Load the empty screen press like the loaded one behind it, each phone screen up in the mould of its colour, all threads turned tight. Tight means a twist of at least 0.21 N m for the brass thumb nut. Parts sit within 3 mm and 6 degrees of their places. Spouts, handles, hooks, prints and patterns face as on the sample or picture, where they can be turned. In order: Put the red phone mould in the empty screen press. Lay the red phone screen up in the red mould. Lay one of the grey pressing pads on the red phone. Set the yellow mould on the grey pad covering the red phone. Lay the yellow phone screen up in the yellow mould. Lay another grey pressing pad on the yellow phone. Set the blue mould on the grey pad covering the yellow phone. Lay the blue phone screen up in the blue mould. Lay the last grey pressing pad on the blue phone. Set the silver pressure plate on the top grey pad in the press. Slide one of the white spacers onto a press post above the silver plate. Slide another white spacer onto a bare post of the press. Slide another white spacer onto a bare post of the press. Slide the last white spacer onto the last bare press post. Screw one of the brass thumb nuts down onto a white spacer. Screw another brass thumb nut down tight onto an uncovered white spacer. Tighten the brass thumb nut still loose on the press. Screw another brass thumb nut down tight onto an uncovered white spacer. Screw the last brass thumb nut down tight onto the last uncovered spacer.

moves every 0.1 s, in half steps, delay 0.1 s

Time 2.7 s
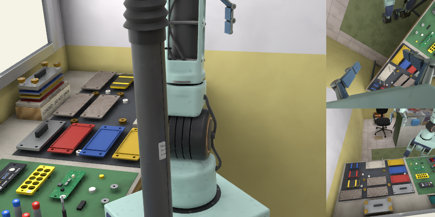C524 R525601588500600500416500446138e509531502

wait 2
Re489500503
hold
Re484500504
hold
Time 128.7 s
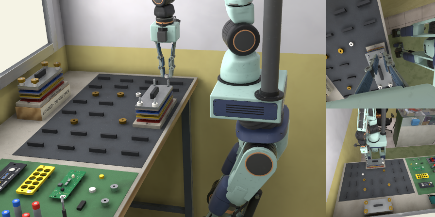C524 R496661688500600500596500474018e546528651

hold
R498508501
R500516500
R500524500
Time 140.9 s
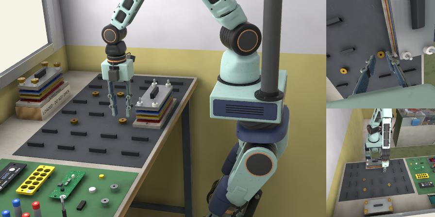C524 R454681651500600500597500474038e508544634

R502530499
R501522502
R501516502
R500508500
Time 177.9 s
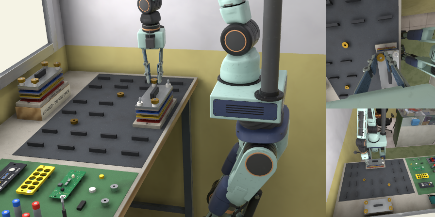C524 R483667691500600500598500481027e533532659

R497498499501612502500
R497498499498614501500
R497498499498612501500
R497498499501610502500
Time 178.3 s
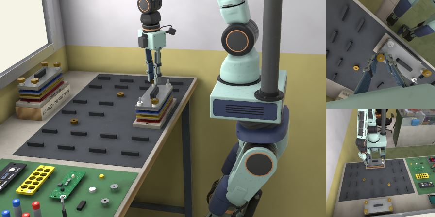C524 R483667691500600500553500415027e531532657

R497498499501614502500
R497498499500614500500
R497498499500614500500
R497498499501612502500e490502483
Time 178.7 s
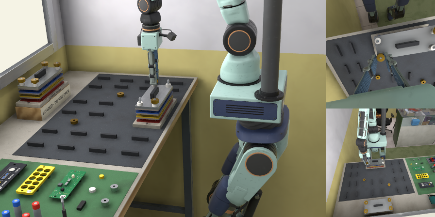C524 R483667691501600500472500404027e530532655

R498498501501610502500
R498498501501608502500
R498498501500610500500
R498498501500610500500
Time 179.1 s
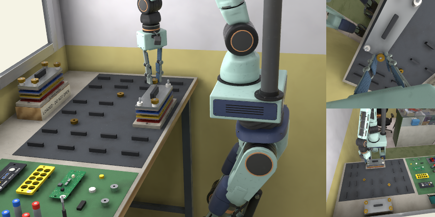C524 R483667691500600500410500456027e528533652

R498498501501612502500
R498498501501608502500
R498498501500608500500
R498498501500610500500
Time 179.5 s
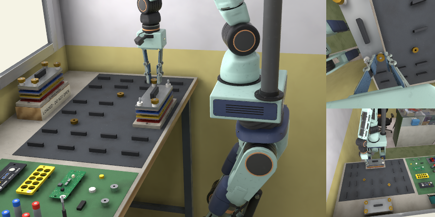C524 R483668691500600500407500537027e526533649

R498498501501612502500e485506472
R500498500501608502500
R500498500500610500500
R500496500502610499500
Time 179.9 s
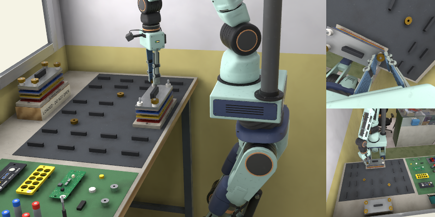C524 R483668691500600499466500594026e522535643

R500496500502610499500
R500496500500606500500
R500496500500590500500
R500496500500568500510
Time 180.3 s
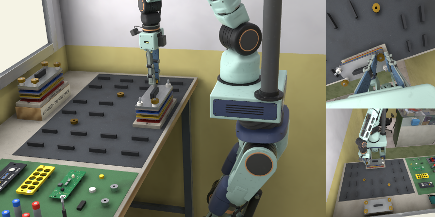C524 R483668691500600500537500593026e517538637

R500496500500536500508
R500496500502504499500
R502500499502470499500
R502502499500442500500
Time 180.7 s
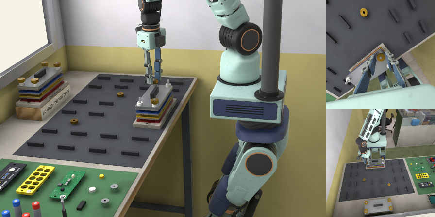C524 R483667691500600500560500580035e515539633

R503500501500416500500
R500500500499400498500
R500500500499392498500
R500500500500392500500
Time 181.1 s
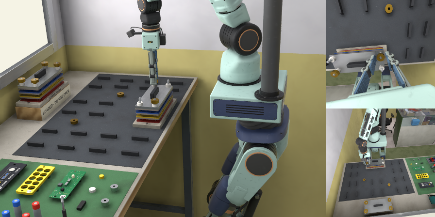C524 R483667691500600500498500600035e519536639

R500500500500392500500
R500500500500390500500
R498500501500390500500
R500498500500388500500
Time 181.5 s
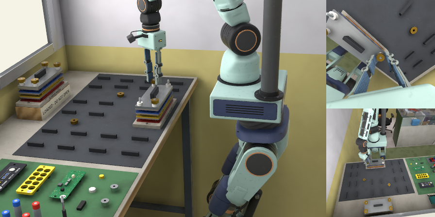C524 R483667691500600500425500567035e524534646

R500500500500388500500
R500500500500390500500
R500500500499392498500
R500500500499392498500
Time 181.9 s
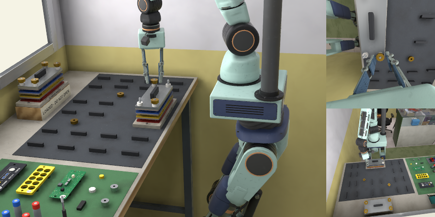C524 R483667691500600500401500489035e527533650

R500500500500390500500
R500500500500392500500
R500500500500392500500
R500500500500392500500
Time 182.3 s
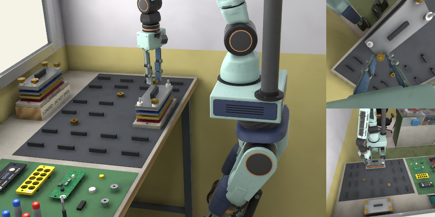C524 R483667691500600500441500419035e529532653

R500500500500388500500
R500500500500392500500
R500500500500390500500
R500500500500392500500
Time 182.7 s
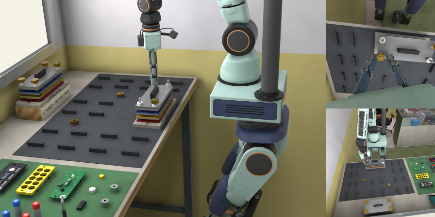C524 R483667691500600500521500402035e531532656

R500500500500410500500
R500500500500430500482
R500500500500456500500
hold
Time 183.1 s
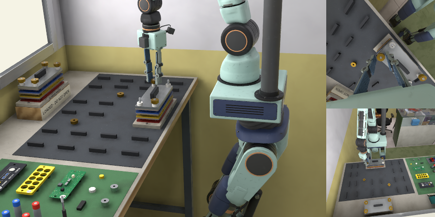C524 R483667691500600500574500433032e532532658

R500502500500498500500
hold
hold
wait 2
R498500501500530500500
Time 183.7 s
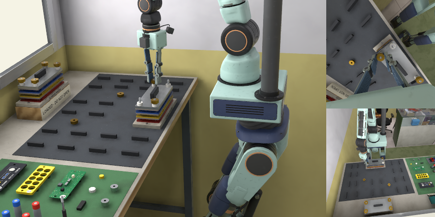C524 R483667691500600499576500435026e532532658

R498500501500562500500e492502486
R498500501500586500500
R497500499502604499500
R497500499502610499500
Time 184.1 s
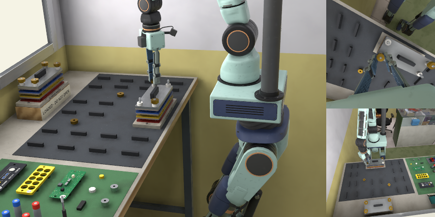C524 R483667691500600499535500406025e531532656

R498500501501610502500
R498500501501610502500
R498500501501612502500
R498500501500608500500
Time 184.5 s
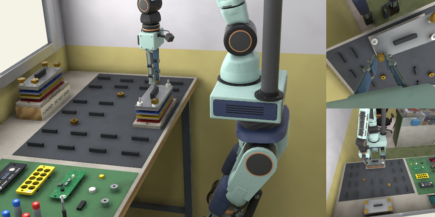C524 R483667691500600500455500411025e529533654

R498500501500610500500
R498500501500610500500
R498500501501610502500
R498500501501610502500
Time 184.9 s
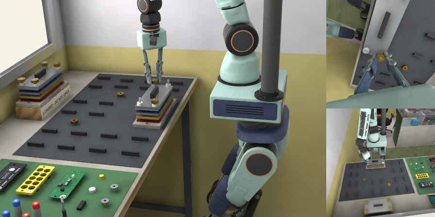C524 R483667691500600500407500464025e528533652

R498500501500610500500
R498500501500610500500e484504477
R498500501500612500500
R498500501500608500500
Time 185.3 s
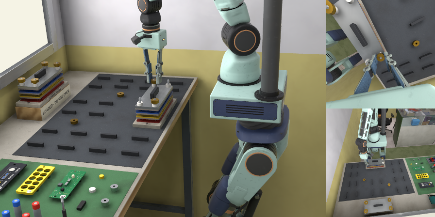C524 R483667691500600500416500555025e525534648

R498500501500608500500
R500500500500610500500
R500500500500610500500
R500500500500610500500
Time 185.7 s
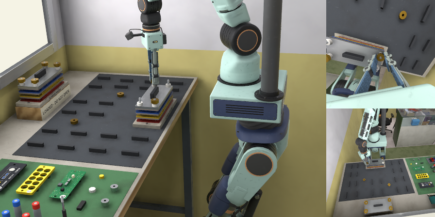C524 R483668691500600499484500599025e521535643

R500500500502606499500
R500500500502594499500
R500500500500574500510e475518466
R500498500500540500500
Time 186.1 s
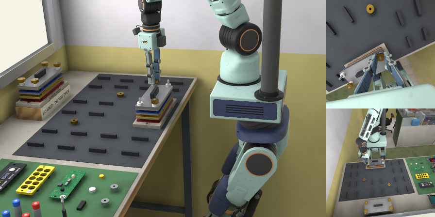C524 R483668691500600500555501584026e516538636

R500500500502506499500
R500502500502470499500
R500502500500442500500
R500500500500418500500
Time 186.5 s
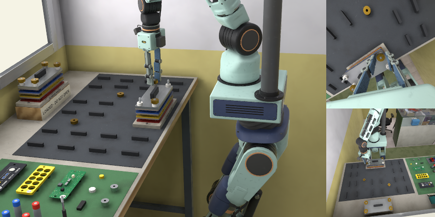C524 R483668691500600500551500586035e515539634

R500500500500398500500
R500500500500392500500
R500498500500390500500
R500498500500390500500
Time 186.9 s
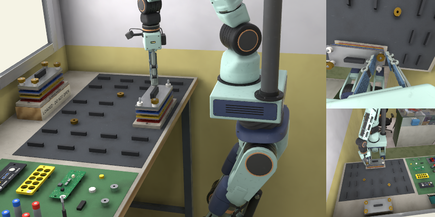C524 R483668691500600500488500599035e520536641

R500500500500392500500
R500500500500390500500
R500500500500390500500
R500500500500392500500
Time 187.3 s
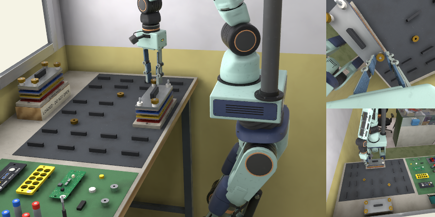C524 R483667691500600500413500549035e525534647

R500500500500390500500
R500500500500392500500
R500500500500392500500
R500500500500390500500
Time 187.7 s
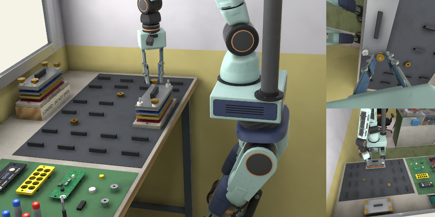C524 R483667691500600500405500469035e527533651

R500500500500390500500
R500500500502390499500
R500500500502392499500
R500500500500388500500
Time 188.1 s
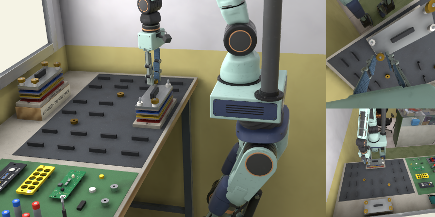C524 R483667691500600500459500409035e530532654

R500500500499388498500
R500500500500390500500
R500500500500394500500
R500500500500408500500
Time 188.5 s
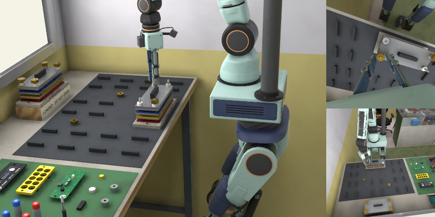C524 R483667691500600500531500405035e531532657

R500500500500428500481
R500500500500458500500
hold
R500502500500514500500
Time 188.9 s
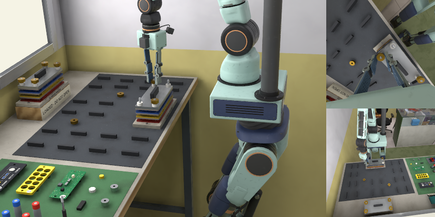C524 R483668691500600500576500435027e532532658

R498502501500540500500
R498502501500570500500
R498502501500596500500
R498502501500608500500e488500484
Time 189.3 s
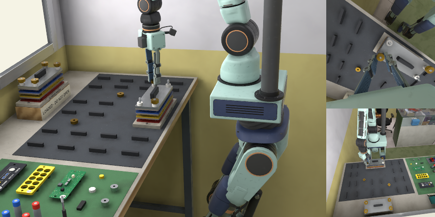C524 R483668691500600500545500411026e531532658

R498500501500610500500
R500500500500608500500
R500500500500608500500
R500500500500608500500
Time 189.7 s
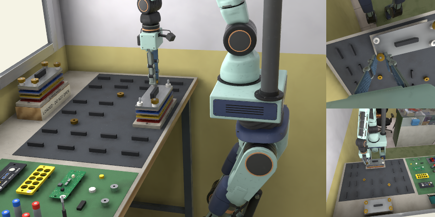C524 R483668691500600500465500406026e529532655

R500500500500610500500
R500500500500608500500
R499500498500610500500
R499500498500612500500
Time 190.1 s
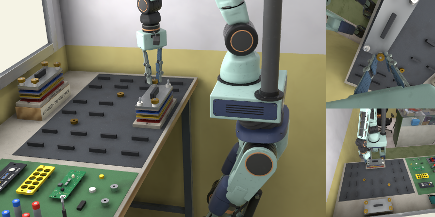C524 R483668691500600500408500461026e528533652

R499500498501610502500
R499500498500610500500
R499500498500610500500e483506475
R497500499500608500500
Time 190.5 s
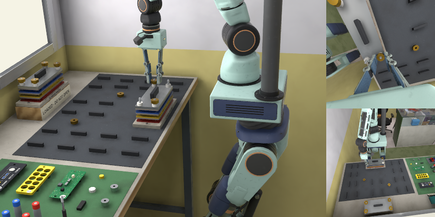C524 R483668691500600500410500543026e525533649

R497500499500608500500
R497500499500610500500
R497500499501606502500
R497500499501582502500
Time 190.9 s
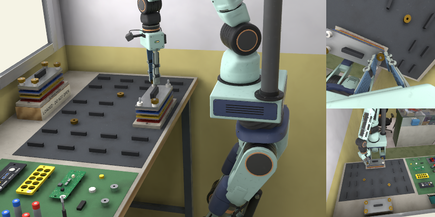C524 R483668691500600500470500595026e522535643

R498500501500556500500
R500500500500528500500
R500500500
R500500500500502500500
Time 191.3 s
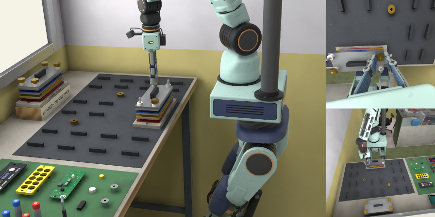C524 R483668691500600500504500600027e519536640

hold
R500500500500506500500
R500500500500528500500
R500500500500550500500
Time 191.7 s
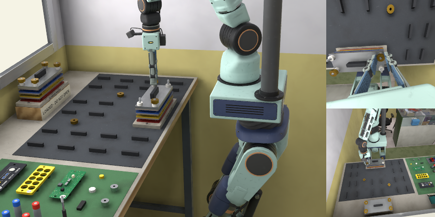C524 R483668691500600500508500600027e519536640

R500500500500560500500
R502500499500558500500
R500500500500538500500
hold
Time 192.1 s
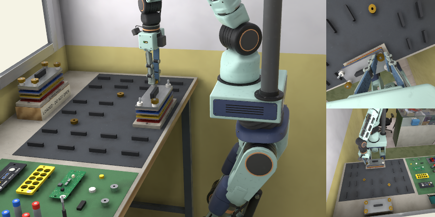C524 R483668691499600500548501588026e516538636

R500500500
hold
R500500500500504500500
R500500500500518500500
R500500500500532500500
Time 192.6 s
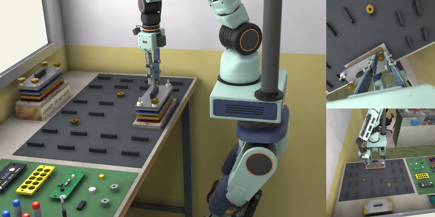C524 R483668691500600500550501586025e516538636

R500500500500524500500
hold
hold
R500500500500520500500
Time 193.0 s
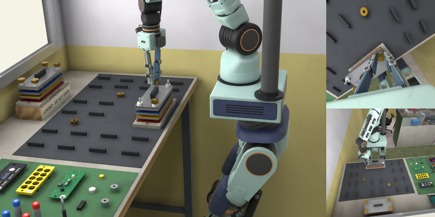C524 R483668691499600500562501578025e515539634

R500500500500534500500
R500500500500526500500
hold
hold
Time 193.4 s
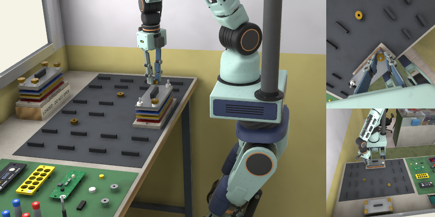C524 R483668691499600500573501568027e513540632

R500500500500502500511
hold
hold
hold
